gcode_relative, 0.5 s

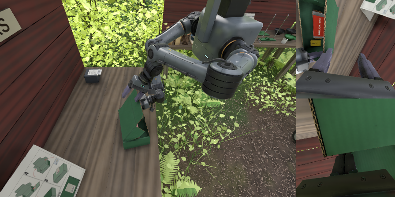R 563 76 112, 97 0 -24, 0 100 1, 6. L 565 178 301, 58 1 -82, 82 2 58, 69. Base. Camera 612 731 855, -18 -68 -72, -97 23 2

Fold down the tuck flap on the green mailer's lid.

T1 G91 G1 X0.0 Y0.0 Z0.0 A0.0 B0.0 C0.0 S0.0
T2 G91 G1 X-28.8 Y-0.6 Z-57.3 A0.5 B0.2 C0.0 S71.0
